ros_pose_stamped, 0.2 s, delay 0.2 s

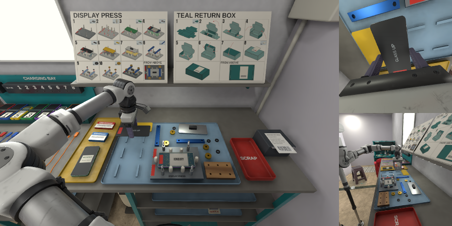R 730 177 89, 0 0 -100, -100 0 0, 73. Base. Head 0 38. Camera 256 0 562, 79 0 -62, 0 -100 0
pose: {position: {x: 0.7302, y: 0.1769, z: 0.0894}, orientation: {x: -0.708, y: 0.706, z: 0.002, w: 0.001}}
gripper: {position: 0.0733}
base: {forward: 0.0000, left: 0.0000, turn_left: 0.000}
head: {pan: 0.001, tilt: 0.665}

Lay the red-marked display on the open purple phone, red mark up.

pose: {position: {x: 0.6792, y: 0.0942, z: 0.1091}, orientation: {x: -0.708, y: 0.706, z: 0.003, w: 0.000}}
gripper: {position: 0.0687}
base: {forward: -0.0002, left: 0.0001, turn_left: 0.000}
